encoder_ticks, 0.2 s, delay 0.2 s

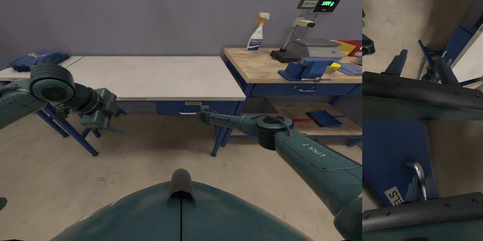R joints 67 11 -107 44 20 -30 0, 720 -137 701, 80 0 -59, -59 0 -80, 12. L joints 63 65 -53 131 78 -84 -32, 409 208 945, 35 -24 -90, 93 -1 37, 64. Torso joints 328. Base. Head 0 46. Camera 110 0 1257, 70 0 -72, 0 -100 0
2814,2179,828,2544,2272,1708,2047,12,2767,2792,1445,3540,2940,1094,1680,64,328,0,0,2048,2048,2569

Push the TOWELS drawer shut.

2813,2178,828,2543,2272,1708,2047,24,2767,2792,1445,3540,2939,1095,1680,64,328,0,0,2048,2047,2569
